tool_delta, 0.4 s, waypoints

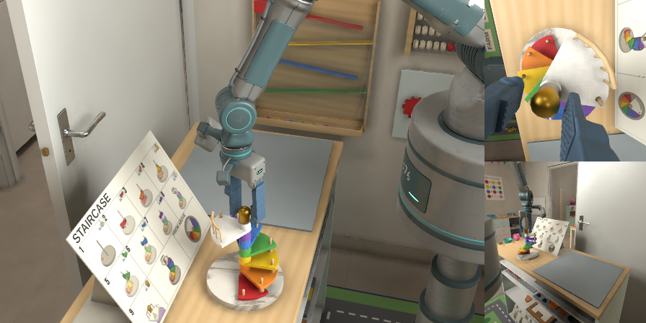R -16 833 1056, 1 100 0, -79 0 62, 45. Base. Camera 1044, 0 56 83, 100 1 0

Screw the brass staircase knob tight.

R516492500500501391500 B500500500
